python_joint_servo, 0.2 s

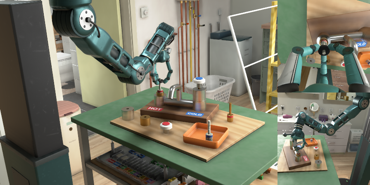R joints -9 42 81 35 -99 131, 588 147 161, 0 0 -100, -32 -95 0, 27, tips 0 -22 152, 19 11 152, -18 10 152. Torso joints 757. Base. Camera -512 -925 631, 63 70 -32, 73 -68 -6
arm.servo_j([-0.163, 0.727, 1.417, 0.613, -1.732, 2.288])
arm.gripper.move(0.027)
arm.move_thumb(0.000, -0.022, 0.152)
arm.move_index(0.019, 0.011, 0.152)
arm.move_middle(-0.018, 0.010, 0.152)
torso.move(0.757)
base.move(0.000, 0.000, 0.000)

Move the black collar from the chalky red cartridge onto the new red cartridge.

arm.servo_j([-0.157, 0.791, 1.484, 0.608, -1.819, 2.398])
arm.gripper.move(0.012)
arm.move_thumb(0.000, -0.013, 0.148)
arm.move_index(0.007, 0.003, 0.147)
arm.move_middle(-0.006, 0.004, 0.146)
